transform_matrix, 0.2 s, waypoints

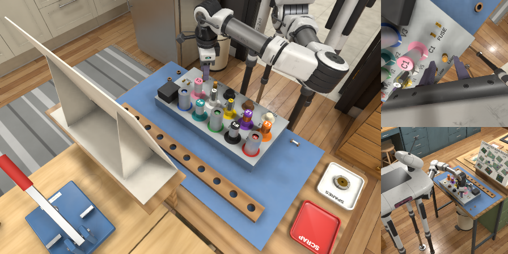R 565 -123 966, 0 1 -100, -69 -72 0, 44. Base. Camera 1123 299 1572, -45 -39 -80, -66 75 0
matrix: 0.722 -0.692 0.001 0.565 -0.692 -0.722 0.005 -0.123 -0.003 -0.004 -1.000 0.966; gripper: 0.044
base: 0.000 0.000 0.000

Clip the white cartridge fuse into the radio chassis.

matrix: 0.759 -0.651 -0.001 0.565 -0.651 -0.759 0.001 -0.095 -0.001 0.000 -1.000 0.980
